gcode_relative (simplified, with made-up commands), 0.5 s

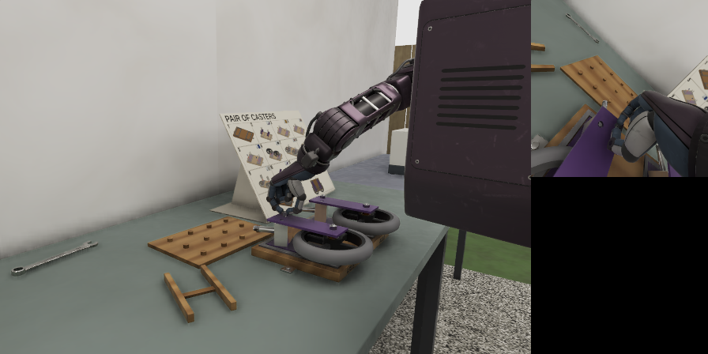R 436 -56 77, 0 0 -100, 97 24 0, 3, tips 16 27 90, 15 48 92, 5 38 53, -9 36 47, -18 35 43. Base. Camera -88 435 307, 75 -63 -21, -64 -77 1

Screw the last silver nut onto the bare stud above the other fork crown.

G91 G1 X-1.0 Y-0.6 Z0.7 A0.1 B-0.2 C-22.8 S0.0
